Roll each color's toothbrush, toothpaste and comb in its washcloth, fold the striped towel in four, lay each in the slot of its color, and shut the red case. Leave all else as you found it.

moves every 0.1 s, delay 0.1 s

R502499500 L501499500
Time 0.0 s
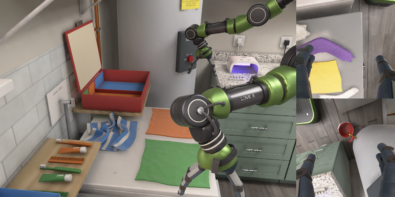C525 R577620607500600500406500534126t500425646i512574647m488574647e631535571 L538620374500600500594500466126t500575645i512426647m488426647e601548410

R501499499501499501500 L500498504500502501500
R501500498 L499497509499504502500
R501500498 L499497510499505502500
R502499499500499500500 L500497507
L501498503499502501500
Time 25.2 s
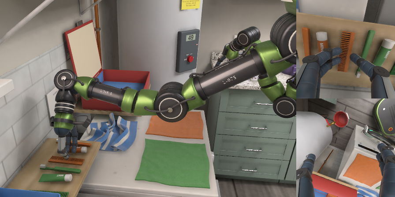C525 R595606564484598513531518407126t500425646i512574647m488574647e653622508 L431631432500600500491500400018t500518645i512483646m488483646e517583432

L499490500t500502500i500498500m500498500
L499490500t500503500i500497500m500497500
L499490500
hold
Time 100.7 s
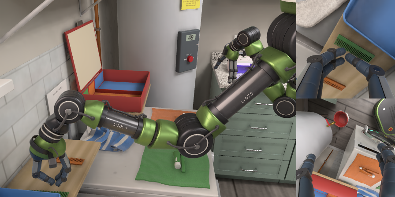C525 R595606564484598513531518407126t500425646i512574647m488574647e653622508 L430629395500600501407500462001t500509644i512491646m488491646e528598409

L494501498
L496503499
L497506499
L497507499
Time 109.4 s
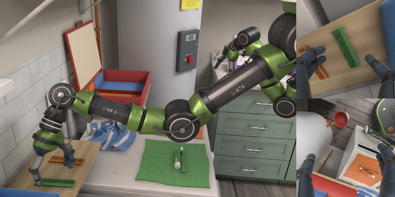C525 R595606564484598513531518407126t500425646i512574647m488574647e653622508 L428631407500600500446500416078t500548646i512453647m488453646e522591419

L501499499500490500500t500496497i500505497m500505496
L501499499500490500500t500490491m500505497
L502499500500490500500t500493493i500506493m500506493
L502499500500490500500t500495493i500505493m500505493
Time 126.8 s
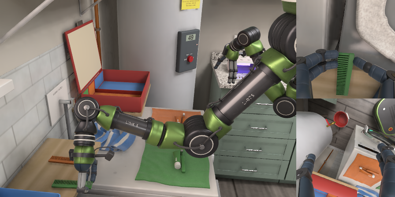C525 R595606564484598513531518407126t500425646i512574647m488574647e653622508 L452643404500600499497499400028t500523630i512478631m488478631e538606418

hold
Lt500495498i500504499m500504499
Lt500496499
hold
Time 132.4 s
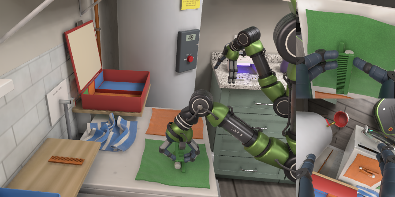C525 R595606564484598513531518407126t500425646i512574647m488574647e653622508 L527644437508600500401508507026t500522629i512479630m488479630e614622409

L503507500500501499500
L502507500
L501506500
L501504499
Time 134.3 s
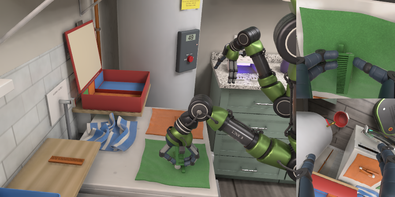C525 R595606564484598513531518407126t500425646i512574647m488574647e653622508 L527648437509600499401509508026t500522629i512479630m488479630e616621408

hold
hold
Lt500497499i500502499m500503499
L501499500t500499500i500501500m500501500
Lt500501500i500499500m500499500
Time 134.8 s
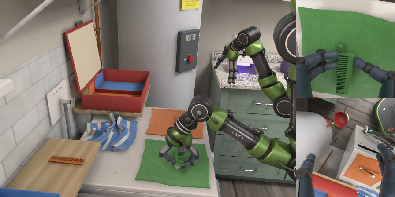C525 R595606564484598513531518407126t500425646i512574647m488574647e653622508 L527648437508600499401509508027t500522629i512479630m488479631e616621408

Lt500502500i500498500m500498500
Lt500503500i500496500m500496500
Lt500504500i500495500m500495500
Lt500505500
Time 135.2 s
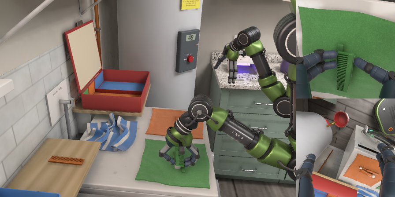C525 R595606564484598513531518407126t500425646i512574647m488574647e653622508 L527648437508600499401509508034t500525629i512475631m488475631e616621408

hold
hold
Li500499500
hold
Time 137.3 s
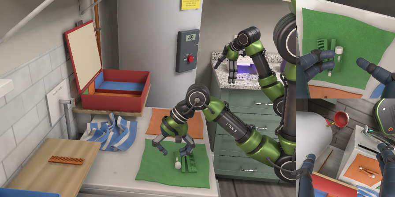C525 R595606564484598513531518407126t500425646i512574647m488574647e653622508 L519636436502600501400502498040t500529629i512472631m488473631e605623412

L473492496502488503500
L471492496502487503500
L469492496501486503500
L468493496501486503500
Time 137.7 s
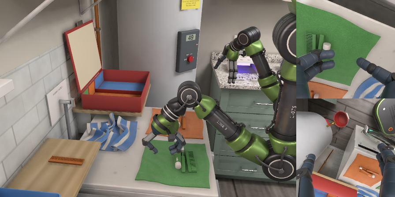C525 R595606564484598513531518407126t500425646i512574647m488574647e653622508 L509634435499600504401499484040t500529629i512472631m488473631e596624415

L466494495501485504500
L465494495501485504500
L464494496501484504500
L464494496501484503500
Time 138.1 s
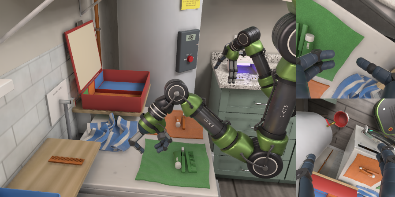C525 R595606564484598513531518407126t500425646i512574647m488574647e653622508 L497632434494600504406496466040t500529629i512472631m488473631e585624418

L464495496501484503500
L465496496501484503500
L466497497500484502500
L467497498500485502500
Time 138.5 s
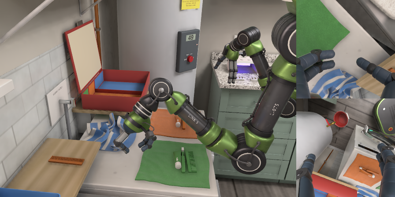C525 R595606564484598513531518407126t500425646i512574647m488574647e653622508 L484630433490599504414494449040t500529629i512472631m488473631e574622421

L467498499500485501500
L466499499500484500500
L464499499500483499500
L462499499500482499500
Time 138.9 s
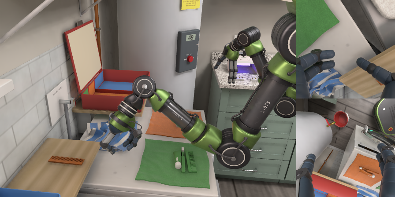C525 R595606564484598513531518407126t500425646i512574647m488574647e653622508 L472630432490599502426494433040t500529629i512472631m488473631e561618424

L460500499500481499500
L459500499500480499500
L459500500500480498500
L459500500500480498500
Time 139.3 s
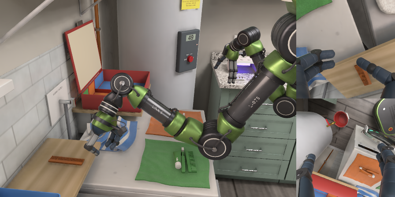C525 R595606564484598513531518407126t500425646i512574647m488574647e653622508 L457631432492600500443495418040t500529629i512472631m488473631e546611428

L460500500501480498500
L461500500501481498500
L463500500501482498500
L466500500501484498500
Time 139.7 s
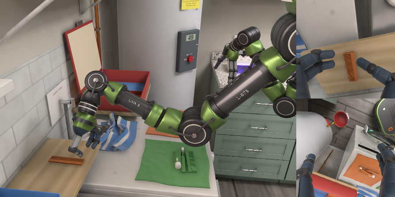C525 R595606564484598513531518407126t500425646i512574647m488574647e653622508 L443631432495600499464498407040t500529629i512472631m488473631e531599430

L471500500501486499500
L476501500501488499500
L481501501501491499500
L486501501501493499500
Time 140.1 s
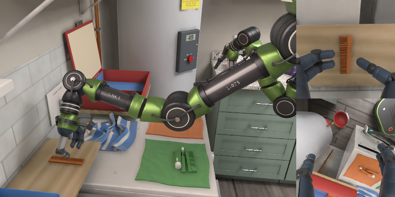C525 R595606564484598513531518407126t500425646i512574647m488574647e653622508 L432632432498600500481499402040t500529629i512472631m488473631e520586432

L491501501
L495503500500498500500
L497504500500499500500
L498506500
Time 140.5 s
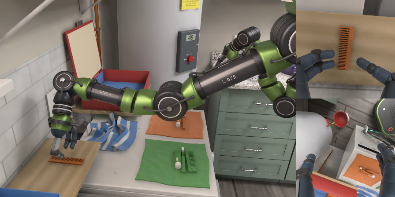C525 R595606564484598513531518407126t500425646i512574647m488574647e653622508 L428634432499600500486500401040t500529629i512472631m488473631e516581432

L498507500
L498508500500499500500
L499510500
L500511501
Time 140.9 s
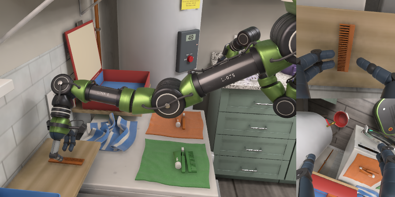C525 R595606564484598513531518407126t500425646i512574647m488574647e653622508 L427637432499600500486500401040t500529629i512472631m488473631e515579432

L500511501
L500510501500500500500
L501506500
hold
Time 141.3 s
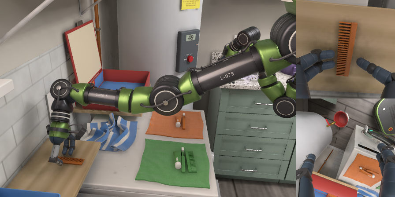C525 R595606564484598513531518407126t500425646i512574647m488574647e653622508 L427641433500600500487500401040t500529629i512472631m488473631e514577432

hold
hold
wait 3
L503498500
hold
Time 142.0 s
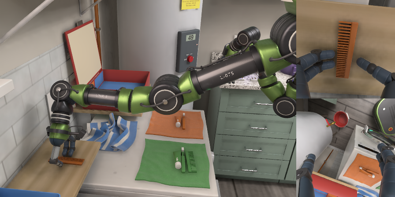C525 R595606564484598513531518407126t500425646i512574647m488574647e653622508 L427641432500600500487500401040t500529629i512472631m488473631e514577432

hold
hold
hold
L502499501t500495500i500505500m500505500
Lt500491500i500509500m500510500
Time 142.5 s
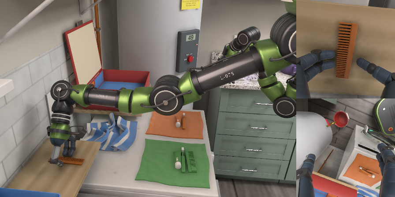C525 R595606564484598513531518407126t500425646i512574647m488574647e653622508 L427641433500600500487500401038t500528629i512473631m488473631e514578432

L502499501t500491500i500509500m500508500
Lt500498499i500502499m500502499
Lt500498499i500501499m500502499
Lt500497499i500502500m500503499
Li500503500
hold
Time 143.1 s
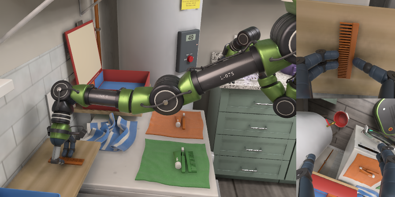C525 R595606564484598513531518407126t500425646i512574647m488574647e653622508 L427641433500600500487500401023t500520629i512480630m488481630e514577433

hold
Lt500498500m500502500
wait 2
L506500499i500502499
L509500499
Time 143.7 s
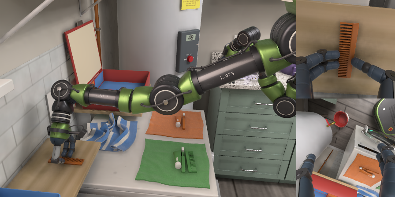C525 R595606564484598513531518407126t500425646i512574647m488574647e653622508 L427641433500600500487500401020t500518628i512481630m488482631e514578432

L512500499m500503499
L513500499
L513500498
L513500498i500502500
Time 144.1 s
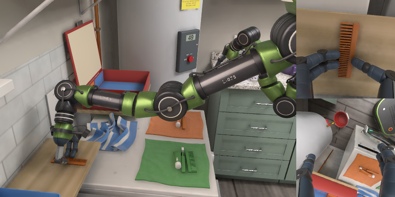C525 R595606564484598513531518407126t500425646i512574647m488574647e653622508 L431641432499600500487500401020t500519629i512482630m488482631e518584432

L513500498
L513501499
L513500499
L513500499
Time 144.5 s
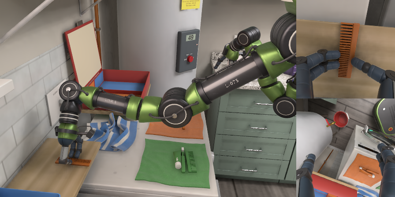C525 R595606564484598513531518407126t500425646i512574647m488574647e653622508 L434641432499600500487500401020t500519629i512482630m488482631e522589431

L513500498
L513500498
L512500499
L512500499
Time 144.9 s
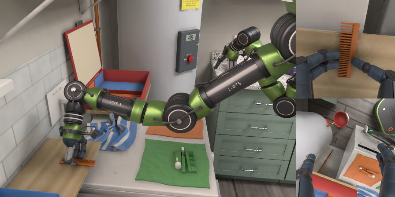C525 R595606564484598513531518407126t500425646i512574647m488574647e653622508 L438641431499600500487500401020t500519629i512482631m488482631e525593431

L512500499
L513500499t500498499
L513500499
L512500499
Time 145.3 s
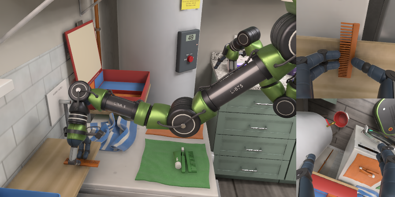C525 R595606564484598513531518407126t500425646i512574647m488574647e653622508 L442641431499600500487500401020t500519629i512482631m488482631e528596430

L509500499
hold
hold
hold
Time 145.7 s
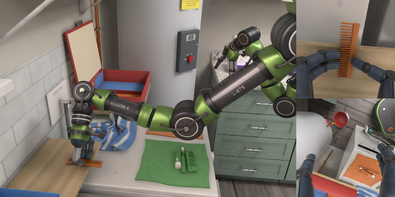C525 R595606564484598513531518407126t500425646i512574647m488574647e653622508 L444641431500600500487500401020t500519629i512482631m488482631e530598430

L501499500m500502499
Lt500499500i500501500m500501500
Lt500501500i500499500m500499500
Lt500502500i500498500m500498500
Lt500504500i500496500m500496500
Lt500504500i500496500m500496500
Lt500503500
Lm500498500
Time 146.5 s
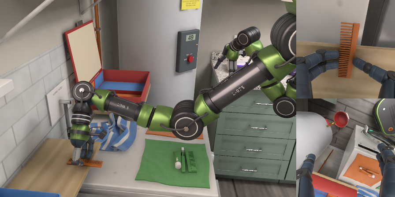C525 R595606564484598513531518407126t500425646i512574647m488574647e653622508 L444641431500600500487500401027t500523629i512478631m488478631e530598430

Lt500504501i500496500m500496500
Lt500506501i500494500m500494500
L502498499i500495500
hold
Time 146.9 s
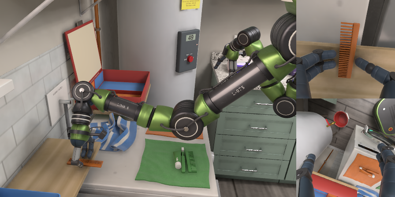C525 R595606564484598513531518407126t500425646i512574647m488574647e653622508 L444641431500600500487500401038t500528629i512473631m488473631e530598430

hold
hold
L509498499
L517498497
L523498497
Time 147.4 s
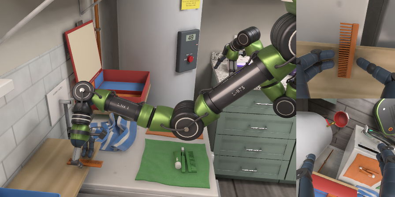C525 R595606564484598513531518407126t500425646i512574647m488574647e653622508 L445641430500600500487500401040t500529630i512472631m488472631e532600429

L523498497
L520499497
L517499497499500499500
L513499498
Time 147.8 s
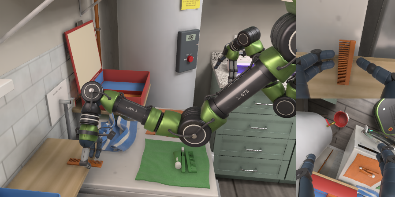C525 R595606564484598513531518407126t500425646i512574647m488574647e653622508 L452640429499600500487500401040t500529630i512472631m488472631e538605428

L509499499
L506500499
hold
L502502500
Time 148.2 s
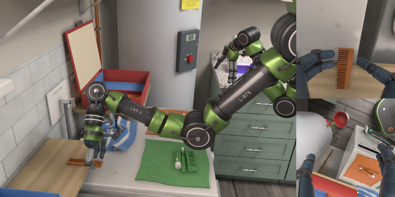C525 R595606564484598513531518407126t500425646i512574647m488574647e653622508 L455641429500600499487499401040t500529630i512472631m488472631e539606428

L502503500
L502505500
L502504500
L501503500
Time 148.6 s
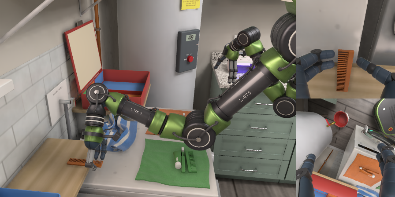C525 R595606564484598513531518407126t500425646i512574647m488574647e653622508 L455642429500600499487500401040t500529630i512472631m488472631e540606428

hold
hold
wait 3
Lt500492500i500509500m500509500
Lt500488500i500512500m500512500
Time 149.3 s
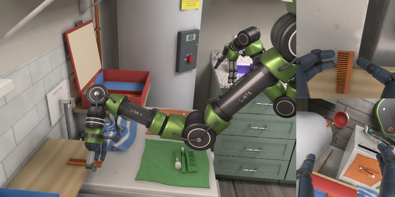C525 R595606564484598513531518407126t500425646i512574647m488574647e653622508 L455643429500600499487500401040t500529630i512472631m488472631e540606428

Lt500488500i500512500m500512500
Lt500499499i500501499m500501499
Lt500498497i500501498m500501498
Lt500496496i500502497m500502497
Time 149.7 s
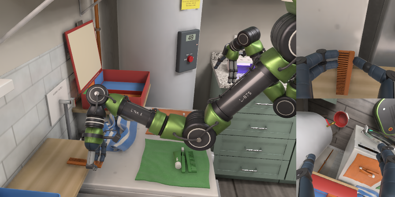C525 R595606564484598513531518407126t500425646i512574647m488574647e653622508 L455643429500600499487500401027t500523630i512479632m488479632e540606428

hold
Lt500495498i500504498m500504498
hold
hold
